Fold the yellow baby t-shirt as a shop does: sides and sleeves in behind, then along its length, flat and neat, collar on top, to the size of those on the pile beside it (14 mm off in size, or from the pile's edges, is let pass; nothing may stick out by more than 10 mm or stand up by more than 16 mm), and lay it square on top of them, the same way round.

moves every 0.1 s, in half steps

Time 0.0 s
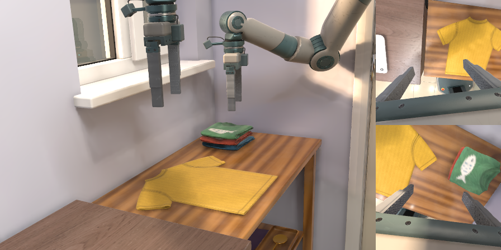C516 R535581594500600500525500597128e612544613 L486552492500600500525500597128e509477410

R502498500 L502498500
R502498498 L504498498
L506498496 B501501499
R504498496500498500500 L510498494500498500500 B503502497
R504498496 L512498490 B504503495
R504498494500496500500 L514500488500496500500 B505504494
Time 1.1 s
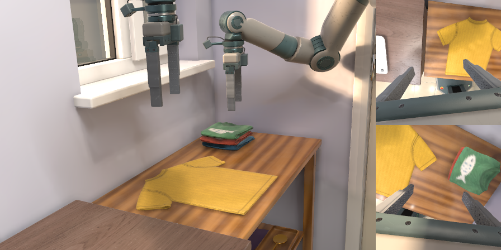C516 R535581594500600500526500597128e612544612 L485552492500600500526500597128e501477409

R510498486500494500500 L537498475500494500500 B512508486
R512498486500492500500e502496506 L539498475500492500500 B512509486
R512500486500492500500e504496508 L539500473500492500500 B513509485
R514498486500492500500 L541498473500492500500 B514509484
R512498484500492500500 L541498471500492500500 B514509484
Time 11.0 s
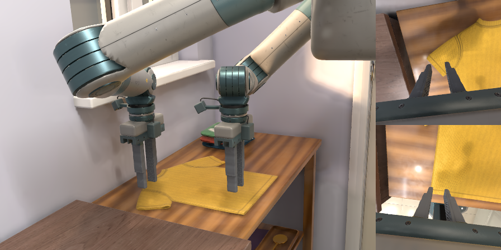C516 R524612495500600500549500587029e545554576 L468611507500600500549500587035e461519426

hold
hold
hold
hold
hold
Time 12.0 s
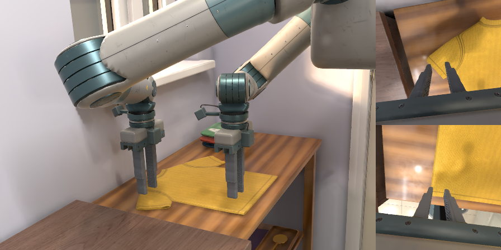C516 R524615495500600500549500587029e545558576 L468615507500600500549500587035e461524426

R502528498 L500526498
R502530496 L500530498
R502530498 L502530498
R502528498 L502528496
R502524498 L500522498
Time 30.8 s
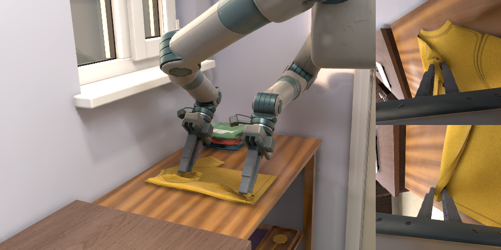C516 R531621506467575442536567565020e595562618 L491621548467574442536567565020e494527516

hold
hold
R500498496500500500500
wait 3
R502498500 L502498500
R504500504502500498500 L504498502502500498500
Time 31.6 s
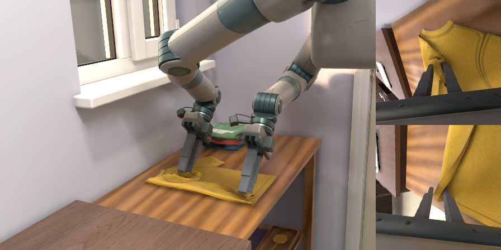C516 R531621505467574442536567565026e595563617 L490621548467574442536567565026e494527516

R506500506504500498500 L506500506
R506500508 L508500508504500498500
R506500508504500498500 L508500510506500498500
R508500510506500496500 L510498512506500498500
R510500510506500496500 L510498514506500496500
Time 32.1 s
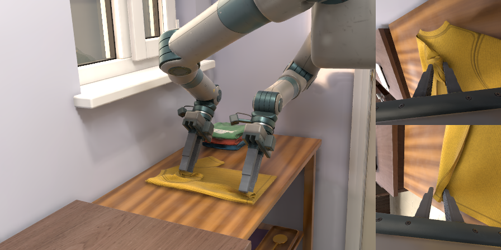C516 R532621508468576444537565567026e595562618 L492621550468576444537565567026e494527516

R510500512508500496500e492488510 L512498516506500496500
R512500514508500496500 L512498516508500496500
R512500516508500496500 L513498518508502496500
R511500518508500494500 L513498518510502496500
R511498518508500494500 L513498520510500494500
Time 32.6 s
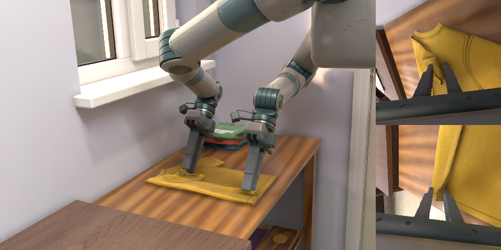C516 R534621511470580448539560570026e594560620 L494621554470580448539560570026e494526517

R511498518510500494500 L513496520510500494500
R513498518510500494500 L513498520510500494500
R513498518512500494500 L515498522510500494500
R513498520512500494500 L515496522512500492500
R515496522514500492500 L515496524514500492500
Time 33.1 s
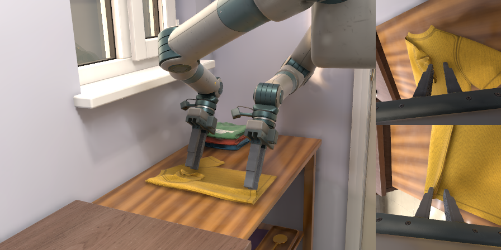C516 R536621515473585454541553574026e593558621 L497621559474585454542553574026e494525517

R515494524514500492500 L517494526514500492500
R519490529516500490500 L519490531516500490500
R519488533518500491500e472480509 L521486533518500491500
R515488524514500492500e474482507 L515486524514500492500
Re480486505
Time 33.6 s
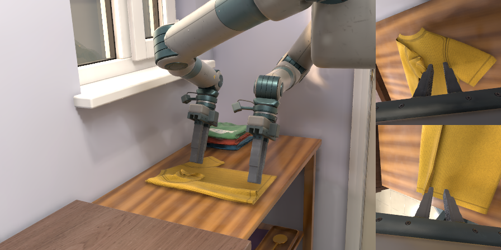C516 R539619522478591463544542579026e590556622 L501619565479591463545542579026e491523516

R504496502504500496500
hold
hold
hold
R510488514508500496500 L510488512510500494503
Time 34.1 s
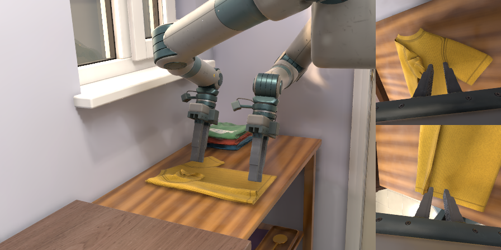C516 R540619522480592465545540580026e588555622 L501619566480591464545541579026e491523516

R519478531516500490500 L517476528518500491500
R527470543524500487500 L525468541524500487500
R529470545526500485500 L527470543524500485500
R527478543524500487500 L527478541524500485500
R525486541522500487500 L523486539522500487503
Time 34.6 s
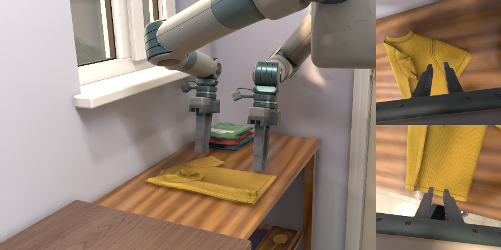C516 R545614531488597480548524585026e583551623 L506614574489597480548523585032e486520513

R523494539520500489500 L521494537520500489500
R523496535520500491500 L521498533518500491500
R521500533518500491500 L519500531516500490500
R519502529516500490503 L517500526514500492500
R517504526514500492500 L515502524514500492500
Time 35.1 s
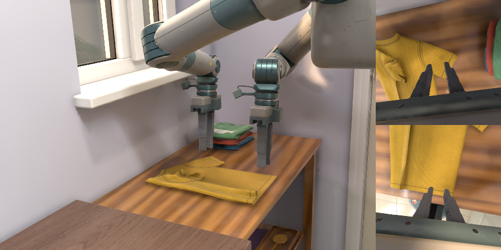C516 R549614538495600492549510587029e580550623 L509614581495599491549510586032e485521511

R515506524512500492500 L513504520512500492503
R515506520510500494500 L513506518512500494500
R513506518510500494500e492492504 L512506516510500494500
R512506514508500496500 L510506514508500496500
R510506512506500496500 L506506512506500496500
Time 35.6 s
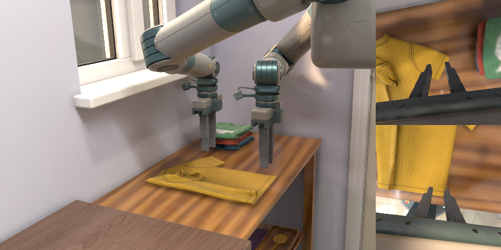C516 R552615543499600499549502587029e579549623 L512615585499600498549502587035e485523509

hold
L504502502
R502500500502500500500
hold
hold
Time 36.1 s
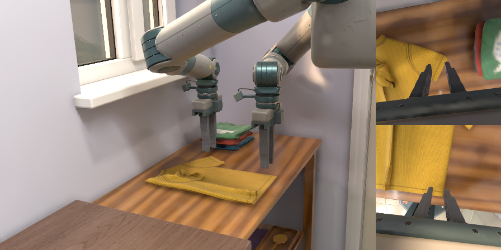C516 R552616544499600500549500587029e579549624 L512616586500600500550500587035e485524510

hold
R496496488 L494496486502498500497
R493494480502500498497 L487494476502498500495
R485492468 L479492461
R481492461502500498496 L473490453502500498496
R477492457 L470490445e460502445
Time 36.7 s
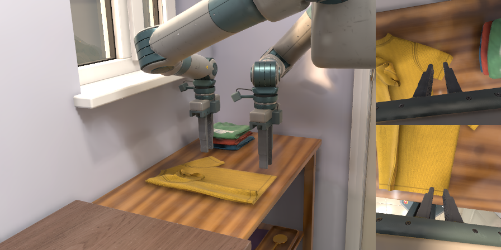C516 R550615540500600501549499587024e574551620 L509615582500600501549500587026e481523505

R477492455502500500497 L468490439502500498496
R475490449502500500500 L466490435
R474492445502500500496 L462492429502500498495
R470494441502500498500e444510444 L460492427
R468496439502500498495e444508440 L458494423502500498495
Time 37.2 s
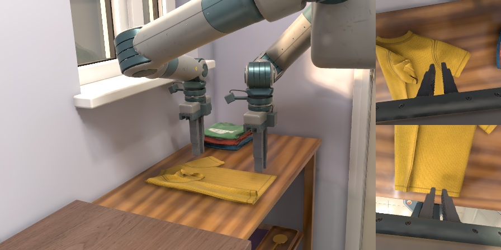C516 R545614530501600502549498587017e565554610 L502614568501600502549498587017e471523491

R466496437e444506436 L456496421
R466498433502500500496e438498436 L454500415502500498496
R464500429502500500500e438496432 L453502411
R462504427504500500495e440498428 L451504407502500498494
R464506429 L453506411
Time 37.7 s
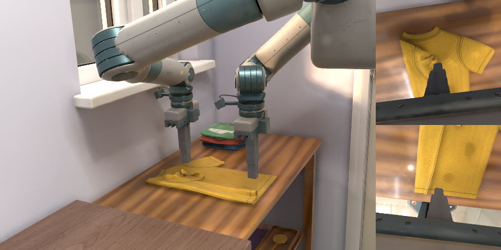C516 R537614516502600504549496587000e552554596 L492614551502600504549496587000e463521472

R466510435502500500500 L458510419
R475512449 L468512437
R483514464 L477514455
R491516478 L487518474500500500500
R494522488 L492522484
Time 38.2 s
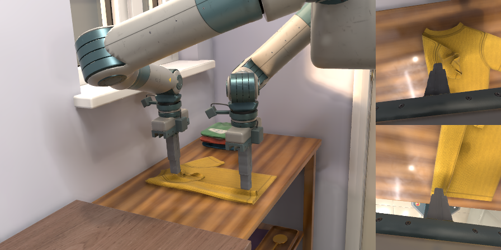C516 R532616506502600505549494587000e547556585 L485616539503600505549495587000e460521459

R498524494 L496524490
R500524496 L498522494
R502520498 L500520498
R502518500 L502518500
R502514500500500500500 L504516500
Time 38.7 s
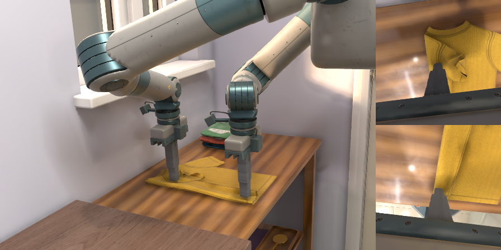C516 R531621505502600505549495587000e549558584 L484621537503600505549495587000e460524458

R502512500 L504512500
R502510500 L502510500
R502508500 L500508500
hold
R502502500
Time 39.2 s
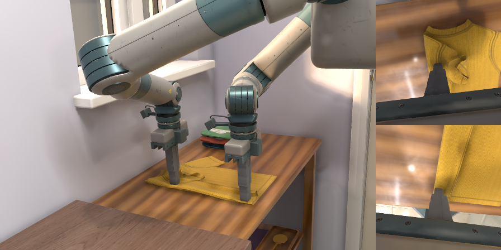C516 R531624505502600505549494587000e549559584 L484624537503600504549495587000e461525458

hold
hold
hold
hold
R502500502 L504498502
hold
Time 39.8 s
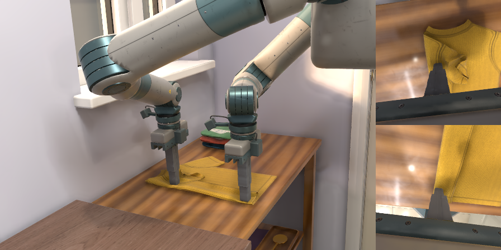C516 R531624505502600505549495587000e549559584 L484624537503600505549495587000e461525458

hold
hold
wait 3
R502502500 L502502500
R502504500 L502504500
R502506500
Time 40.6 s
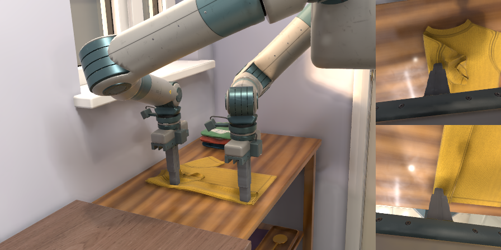C516 R531624505502600505549494587000e550559584 L484625538503600504549495587000e461526459

hold
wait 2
R504500502 L504500504
R504502504500500500510 L506500508500500500510
R506502506500500500507 L508500510500500500509
R506502506500500500503 L510500510500500500506
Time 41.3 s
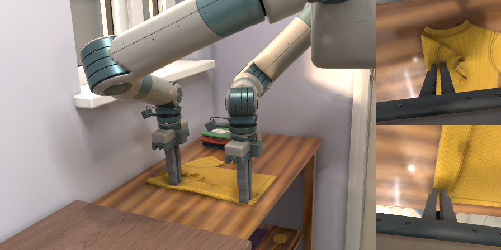C516 R531625506502600505549494587009e550559584 L485625538503600504549495587010e462526460

R506500506 L510500512
R506500506500500500504 L508500512500500500509
R506500508 L508500512
R506500508500500500504e500494510 L508500510500500500508
R506500508 L508500510
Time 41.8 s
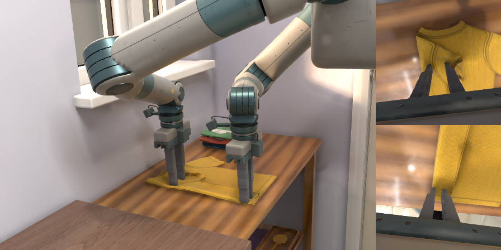C516 R532625507502600505549495587016e551559586 L486624541503600504549495587033e462526462

R506500506500500500505 L508500510500500500508
R506500506 L508500510
R506500506500500500504 L510500510500500500508
R506500506 L510500512
R506500506500500500504 L510500512502500500508
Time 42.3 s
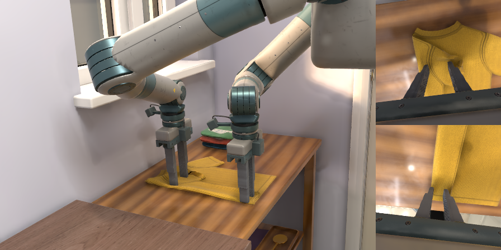C516 R533625508502600505549495587025e551558587 L487624543503600504549495587049e463526464

R506500506 L508500512
R504500506500500500504 L508500510502500500509
R504500506 L508500510
R504500506500500500505 L508500510500500500508
R506500506 L510500510
